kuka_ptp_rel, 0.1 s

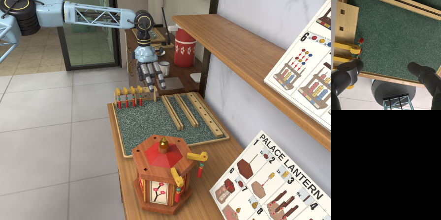R joints -36 68 -76 75 61 82 71, 853 -8 985, -3 -7 -100, -26 -96 7, 77, tips 0 -51 176, 30 125 157, 0 49 178, -30 124 157. Torso joints 477. Base. Camera 174 -806 1533, 59 57 -57, 71 -70 3

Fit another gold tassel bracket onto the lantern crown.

PTP_REL {A1 -0.62, A2 0.90, A3 -0.09, A4 -1.83, A5 0.60, A6 0.43, A7 5.38}
GRIP(76.4)
